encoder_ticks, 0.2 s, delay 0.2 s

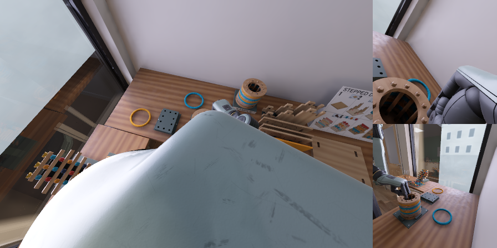R joints 104 7 119 46 -97 -48, 135 -465 1006, 19 -15 -97, 77 -59 24, 0, tips 28 53 97, 23 57 149, 8 52 90, -14 48 80. Torso joints 713. Base. Head -57 64. Camera 63 -52 1672, 24 -37 -90, -84 -54 0
3235,2127,3404,2572,943,1500,0,28,53,97,23,57,149,8,52,90,-14,48,80,713,0,0,2048,1396,2777

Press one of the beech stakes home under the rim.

3236,2110,3379,2569,973,1469,0,28,53,97,23,57,149,8,52,90,-14,48,80,713,0,0,2048,1397,2777
